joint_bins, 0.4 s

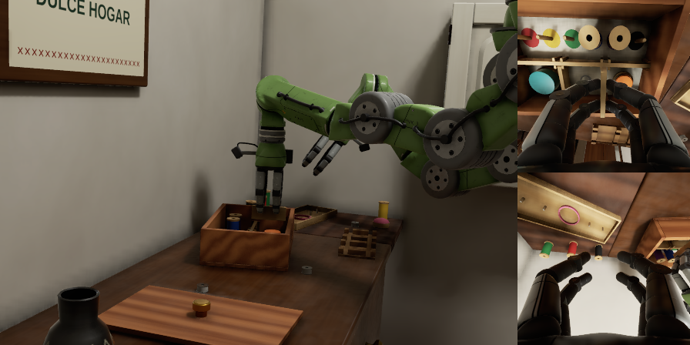R joints 31 -5 62 79 153 137 8, 553 -367 170, 56 12 -82, -22 98 0, 38, tips 19 -26 147, 18 27 147, -18 27 146, -18 -27 147. L joints -32 47 39 16 134 128 -92, 593 -118 96, -1 0 -100, 22 -98 0, 3, tips 18 9 146, 18 -10 146, -18 -10 146, -18 9 146. Torso joints 831. Base. Camera 213 1164 359, 30 -94 -14, -95 -31 5

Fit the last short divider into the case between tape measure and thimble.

128 129 128 128 128 128 128 77 128 128 128 128 128 128 128 128 128 128 128 128 128 129 121 130 132 122 132 0 128 128 128 128 128 128 128 128 128 128 128 128 128 128 128 128
